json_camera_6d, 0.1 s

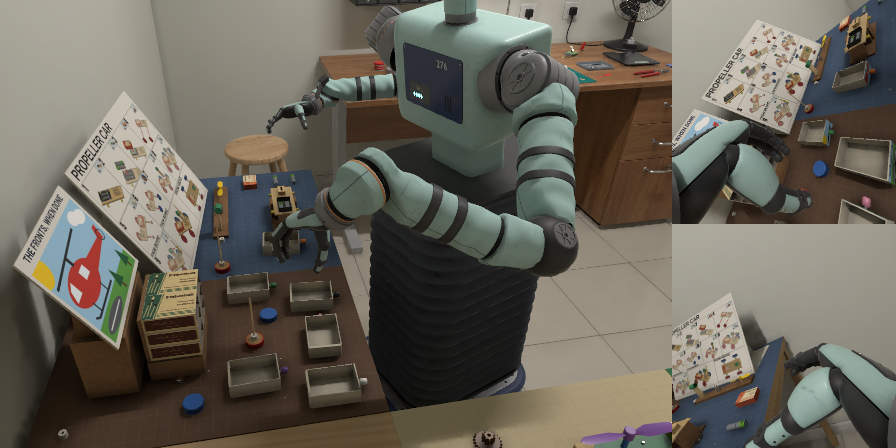R -133 -264 1484, -8 75 -66, -99 0 12, 81, tips 13 -10 103, 18 89 104, 3 90 105. L -56 59 872, -12 87 49, 88 31 -35, 46, tips 13 -10 105, 18 -68 105, 4 -69 105. Base. Camera 637, -1 -85 -52
{"right": {"position": [-0.133, -0.264, 1.484], "rotation": [-0.088, -0.663, -0.744, -0.993, 0.001, 0.117], "gripper": 0.081, "thumb": [0.013, -0.010, 0.103], "index": [0.018, 0.089, 0.104], "middle": [0.003, 0.090, 0.105]}, "left": {"position": [-0.056, 0.059, 0.872], "rotation": [0.452, -0.390, 0.803, 0.884, 0.314, -0.345], "gripper": 0.046, "thumb": [0.013, -0.010, 0.105], "index": [0.018, -0.068, 0.105], "middle": [0.004, -0.069, 0.105]}, "base": [0.000, 0.000, 0.000]}

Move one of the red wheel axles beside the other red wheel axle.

{"right": {"position": [-0.133, -0.264, 1.483], "rotation": [-0.088, -0.663, -0.743, -0.993, 0.001, 0.117], "gripper": 0.081, "thumb": [0.013, -0.010, 0.103], "index": [0.018, 0.089, 0.104], "middle": [0.003, 0.090, 0.105]}, "left": {"position": [-0.064, 0.073, 0.871], "rotation": [0.573, -0.211, 0.792, 0.794, 0.383, -0.472], "gripper": 0.046, "thumb": [0.012, -0.010, 0.104], "index": [0.018, -0.068, 0.105], "middle": [0.004, -0.069, 0.105]}, "base": [0.000, 0.000, 0.000]}
